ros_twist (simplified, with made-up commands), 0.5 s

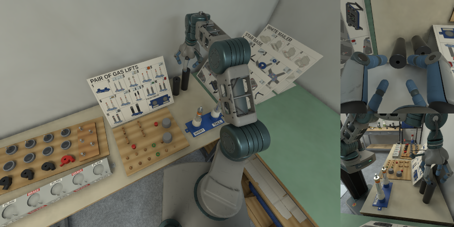R 739 78 215, 21 2 -98, 25 96 7, 67, tips 0 -43 158, 43 0 157, 0 43 157, -43 0 157. Base. Head 1 57. Camera 10 165 788, 55 1 -84, 2 -100 0

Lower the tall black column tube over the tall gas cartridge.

twist: {linear: {x: 0.006, y: -0.001, z: -0.127}, angular: {x: 0.00, y: 0.00, z: 0.00}}
gripper: {position: 0.067}
thumb: {thumb_x: 0.000, thumb_y: 0.000, thumb_z: 0.000}
index: {index_x: 0.000, index_y: 0.000, index_z: 0.000}
middle: {middle_x: 0.000, middle_y: 0.000, middle_z: 0.000}
ring: {ring_x: 0.000, ring_y: 0.000, ring_z: 0.000}
cmd_vel: {linear: {x: 0.000, y: 0.000}, angular: {z: 0.000}}
head: {pan: 0.00, tilt: 0.00}
